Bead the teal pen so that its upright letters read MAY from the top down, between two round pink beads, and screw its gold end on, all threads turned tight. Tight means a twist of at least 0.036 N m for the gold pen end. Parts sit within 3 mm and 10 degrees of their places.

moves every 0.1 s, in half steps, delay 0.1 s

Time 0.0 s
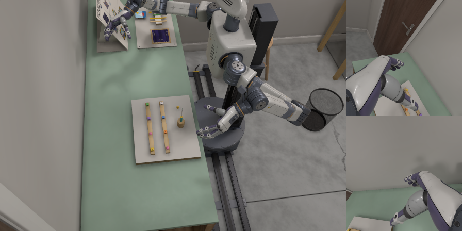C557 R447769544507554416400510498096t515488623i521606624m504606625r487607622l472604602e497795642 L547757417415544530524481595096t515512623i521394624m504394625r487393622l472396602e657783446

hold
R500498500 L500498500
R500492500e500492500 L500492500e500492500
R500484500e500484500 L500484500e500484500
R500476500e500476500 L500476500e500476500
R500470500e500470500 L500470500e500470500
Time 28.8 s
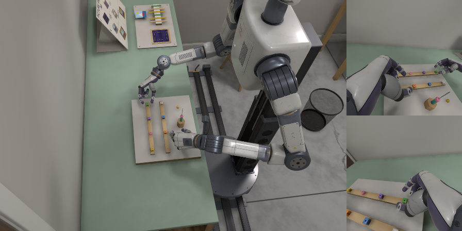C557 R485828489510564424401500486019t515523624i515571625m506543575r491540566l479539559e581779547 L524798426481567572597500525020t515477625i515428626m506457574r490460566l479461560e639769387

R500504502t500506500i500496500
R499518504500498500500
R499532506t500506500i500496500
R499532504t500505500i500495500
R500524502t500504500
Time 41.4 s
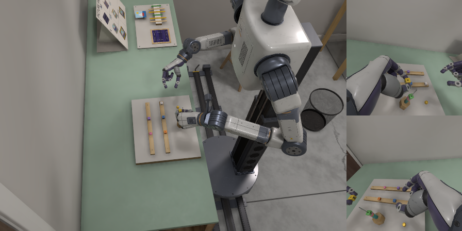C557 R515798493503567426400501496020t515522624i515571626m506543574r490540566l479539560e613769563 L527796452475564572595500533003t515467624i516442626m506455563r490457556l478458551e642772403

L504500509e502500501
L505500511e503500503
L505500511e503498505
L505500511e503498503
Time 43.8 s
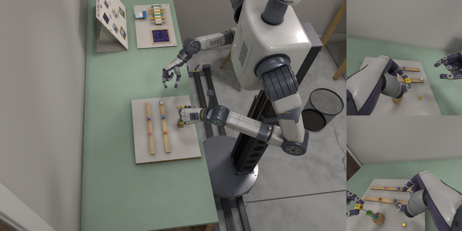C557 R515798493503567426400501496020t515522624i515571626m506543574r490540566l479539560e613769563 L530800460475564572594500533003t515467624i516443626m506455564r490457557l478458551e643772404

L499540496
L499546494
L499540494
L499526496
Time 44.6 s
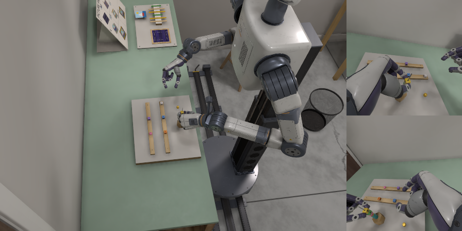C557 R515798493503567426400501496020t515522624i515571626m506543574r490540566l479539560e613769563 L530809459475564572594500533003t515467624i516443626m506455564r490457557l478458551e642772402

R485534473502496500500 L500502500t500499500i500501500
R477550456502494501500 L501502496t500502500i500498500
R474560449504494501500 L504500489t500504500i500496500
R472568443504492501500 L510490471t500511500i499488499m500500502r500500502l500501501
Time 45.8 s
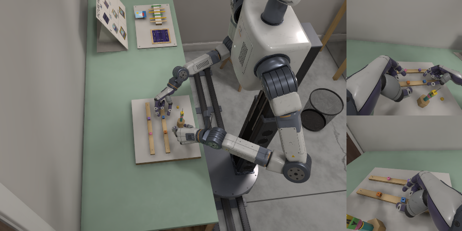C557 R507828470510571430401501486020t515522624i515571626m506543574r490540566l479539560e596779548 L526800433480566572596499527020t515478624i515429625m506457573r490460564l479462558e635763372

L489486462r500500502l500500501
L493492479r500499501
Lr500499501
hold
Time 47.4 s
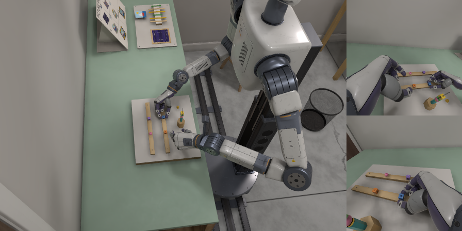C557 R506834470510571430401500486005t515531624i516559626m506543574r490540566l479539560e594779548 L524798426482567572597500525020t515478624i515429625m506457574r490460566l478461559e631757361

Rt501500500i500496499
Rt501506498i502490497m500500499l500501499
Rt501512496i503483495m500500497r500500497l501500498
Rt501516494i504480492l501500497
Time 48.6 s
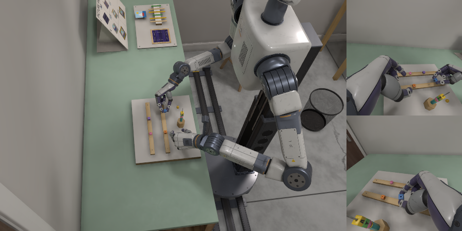C557 R508817471511571431401500484002t514533624i519556626m506543566r491540559l479539553e598778548 L524798426482567572597500525020t515478624i515429625m506457574r490460566l478461559e631757361

R539406499498490500500t506516495m500501498r499501499l500501499e519490518
R549422497498490499500
R556440493500492498500
R555466491500494500500t504517495i501483493m500501499r500501499l500501499
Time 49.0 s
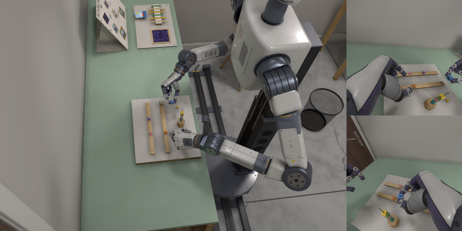C557 R518799470516571431403500477003t517532624i519556626m506544564r490540557l479540552e603776552 L524798426482567572597500525020t515478624i515429625m506457574r490460566l478461559e631757361

R547488491
R529498493
Ri499482492r500502499l500501499
hold
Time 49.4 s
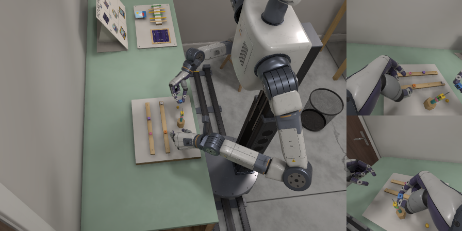C557 R526796469517571431403500476003t517533624i520556626m506545563r490541557l478541551e610774553 L524798426482567572597500525020t515478624i515429625m506457574r490460566l478461559e631757361

hold
R500502500i503484494
hold
R503500495
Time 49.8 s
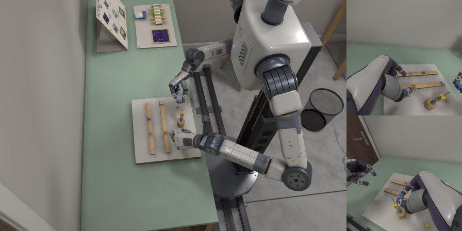C557 R526796469517571431403500476003t519532624i516556625m506545563r490543556l478542550e610774553 L524798426482567572597500525020t515478624i515429625m506457574r490460566l478461559e631757361

R504500491t500517494i503483493
R504500489
R504500489
R504500489
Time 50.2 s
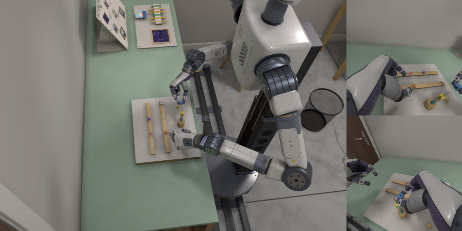C557 R527796467517571431403500476003t518533624i516556626m506545563r490543556l478542550e610775551 L524798426482567572597500525020t515478624i515429625m506457574r490460566l478461559e631757361

R505500488
R505500488
R505500488t499516494i503482493
R504500489
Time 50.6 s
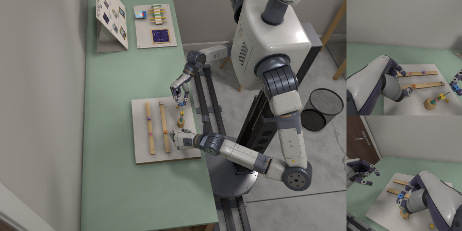C557 R528796465517571431403500476003t518533624i516556626m506545563r490543556l478542550e611775549 L524798426482567572597500525020t515478624i515429625m506457574r490460566l478461559e631757361

R504502489
R504500489
R504500491
R503502493
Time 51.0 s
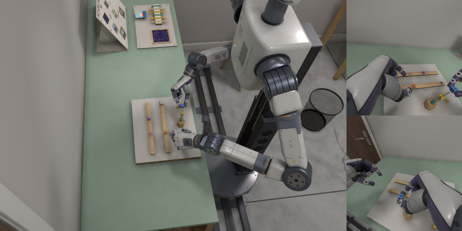C557 R528796462517571431403500476003t517533624i516556626m506545563r490543556l478542550e612776547 L524798426482567572597500525020t515478624i515429625m506457574r490460566l478461559e631757361

R501504498
R500508500
R500510500
R500512500
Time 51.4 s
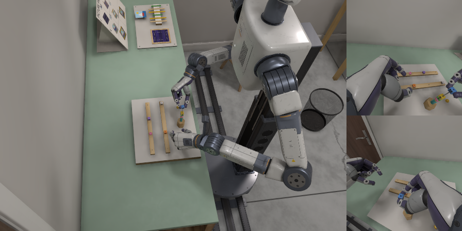C557 R529797462517571431403500476003t517533624i516556626m506545563r490543556l478542550e612776547 L524798426482567572597500525020t515478624i515429625m506457574r490460566l478461559e631757361

R500512500
R500512500
R500512500
R500512502
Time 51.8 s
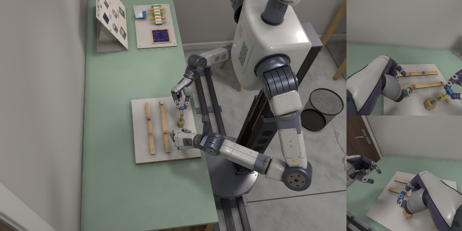C557 R529800462517571431403500476003t517533624i516556626m506545563r490543556l478542550e612775547 L524798426482567572597500525020t515478624i515429625m506457574r490460566l478461559e631757361

R500512502t499516495
R500512502
R500512502
R499510502
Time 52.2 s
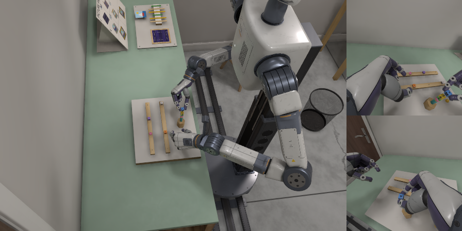C557 R529802462517571431403500476003t515533624i516556626m506545563r490543556l478542550e612775548 L524798426482567572597500525020t515478624i515429625m506457574r490460566l478461559e631757361

R499510502
R499512502
R500514502t503517494
R500510502
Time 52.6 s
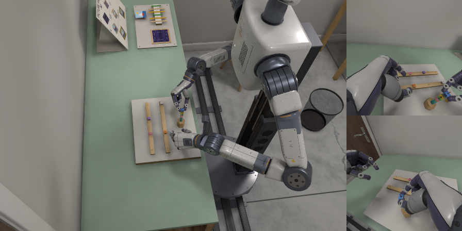C557 R529805463517571431403500476003t514533624i516556626m506545563r490543556l478542550e612775549 L524798426482567572597500525020t515478624i515429625m506457574r490460566l478461559e631757361

R500506500
R500502500
hold
hold
Rt502511497i502488496 L483512506498502500500
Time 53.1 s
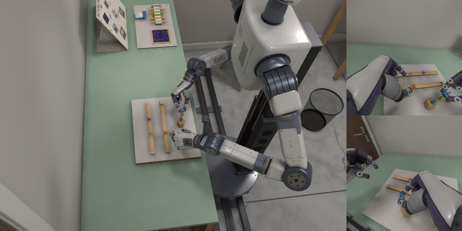C557 R529806463517571431403500476003t514533624i516556626m506545563r490543556l478542550e612775549 L524798426482567572597500525020t515478624i515429625m506457574r490460566l478461559e631757361

R500502500t500503499i500497499 L464524515498504500500
R499502502t500498500i500501500 L446536523498504499500
R496500511t500496500i500503500 L432546526498506499500
R491492531t500494500i499509499m500500501r500500501l500500501 L425550530498506499500
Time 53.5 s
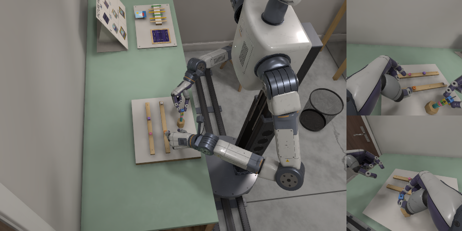C557 R529806463517571431403500476005t514532624i516557626m506545563r490543556l478542550e612775549 L518802429483568572597500523020t515478624i515429625m506457574r490460566l478461559e624762364

R486484553t501487500i499516499m500498504r500498504l501497503 L423550531496506501500
R474478572498508499500t501492500i499513499m500497505r500499504l500499504e498484546 L425552532496508499500
R462478585495518497500t501497500i500506500m500500505r500498507l501498506 L429552531496508499500
R459478588494524499500m500500506 L439554529496506501500
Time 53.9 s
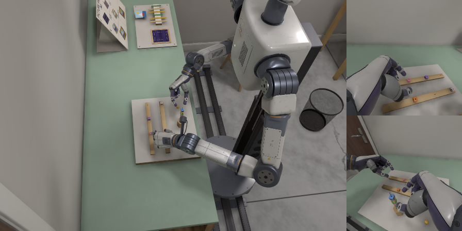C557 R525803473516570431403500478021t515521624i515571625m507543566r490541559l479540553e611773557 L502813435488569571598500517020t515478624i515429625m506457574r490460566l478461559e606768369

R460478581494522499500m500501506r500500504l500499504 L455554527
R467482567496518499500r500500502l500500502 L473550525498500500500
R477488549498512499500r500500502l500500502 L487540522498500500500
R488494526498508500500 L495524512
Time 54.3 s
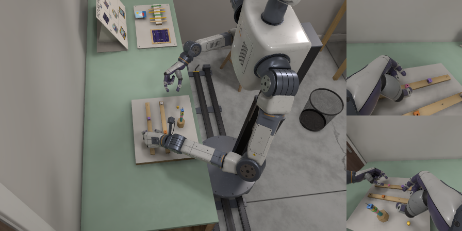C557 R517799488506568427400500491020t515522624i515571625m507543573r490541564l479539558e612769564 L492823440490570571599500514020t515478624i515429625m506457574r490460566l478461559e593771375

R496498509 L499508502
R500500500
hold
hold
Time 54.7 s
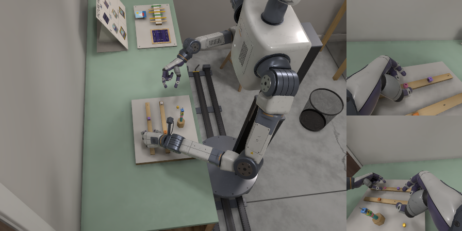C557 R515798493503567425400500496020t515522624i515571625m507544574r490540566l479539559e613768565 L491827443490571570599500514020t515478624i515429625m506457574r490460566l478461559e591772377

hold
L500518500t501495500i500504500
L500534500
L500532500500500498500i500504500
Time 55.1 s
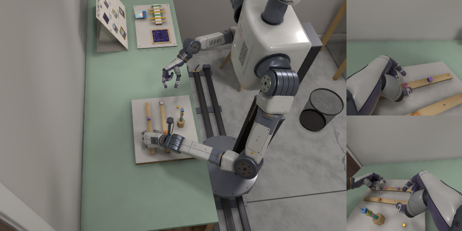C557 R515798493503567426400500496020t515522624i515571625m507544574r490540566l479539559e613768565 L491829443490571570599500514019t515477624i515429625m506457574r490460566l478461559e591772377

L500520500t500496500i500505500
L500510498t500496500
Li500505500
Lt500496500i500505500
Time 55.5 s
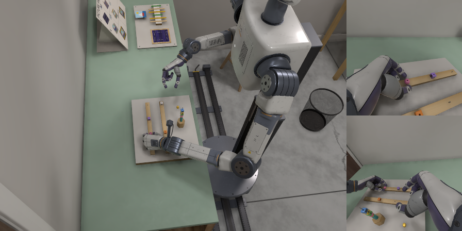C557 R515798493503567426400500496020t515522624i515571625m507544574r490540566l479539559e613768565 L491834443490571570599500514010t515471624i515435625m506457574r490460566l478461559e589771377

Li500505500
Lt500496500i501505500
Lt500496500i501505500
Lt500497499i501504499
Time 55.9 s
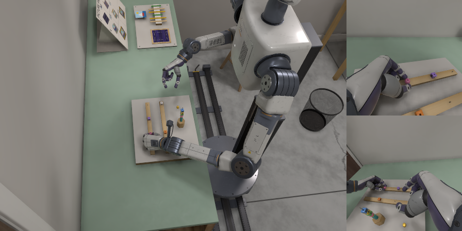C557 R515798493503567426400500496020t515522624i515571625m507544574r490540566l479539559e613768565 L491834442490571570599500514005t515468624i515440626m506457574r490460566l478461559e589771377

Lt500491497i501510496m500500498r500500498l501499499
Lt501484494i502516493m500500497r500500497l501499497
Lt502483494
L500498500t502483494i503515494m500500497r500500497
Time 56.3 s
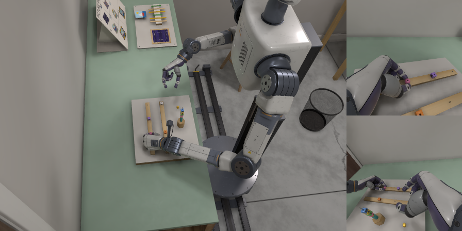C557 R515798493503567426400500496020t515522624i515571625m507544574r490540566l479539559e613768565 L491834442490571570599500514003t515467624i516442625m506456573r490460565l479461559e589771377

L500490502m500500497r500500497l500500498
L500478502i503516494m500500497l500500498
L502450501500502500500m500500497r500500497l500499498
L510426500
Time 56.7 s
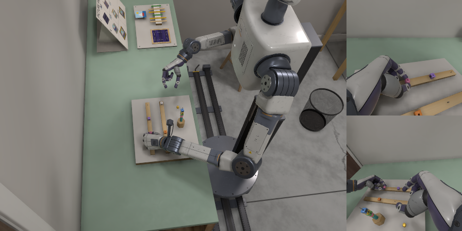C557 R515798493503567426400500496020t515522624i515571625m507544574r490540566l479539559e613768565 L492832443490571570599499514002t515466624i517442625m507456569r490460561l479460555e590772378

L530416503500504500500m500500497r500499497l500499498
L549416509
L567422513500504502500m500500497r500499498l500499498
L577430515502504501500
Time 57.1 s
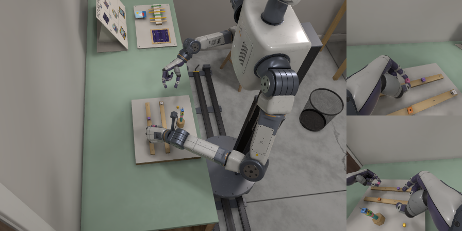C557 R515798493503567426400500496020t515522624i515571625m507544574r490540566l479539559e613768565 L497815444492571570599500512002t515466624i517442625m507456566r490459558l479459553e598771375

L581434514502506500500m500499498r499499498l500499498
L582438516
L579450520500506500500
L575464523
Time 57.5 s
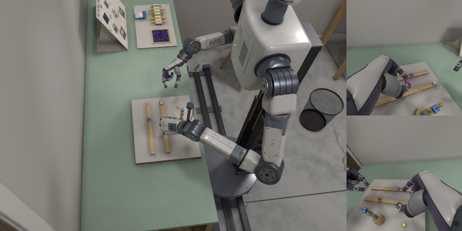C557 R515798493503567426400500496020t515522624i515571625m507544574r490540566l479539559e613768565 L514801447493571570600500510003t515466624i517442625m507455564r490458556l478458551e612769371

L564480526
L549494523502502500500
L526502514t503484495m500500499r500499500
hold
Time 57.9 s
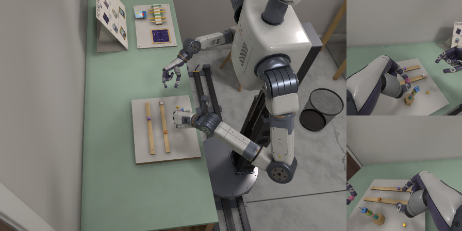C557 R515798493503567426400500496020t515522624i515571625m507544574r490540566l479539559e613768565 L528796452494571571600500508003t515466624i517442625m507455563r490458556l478458551e623768373

hold
hold
L500500502
L501500506
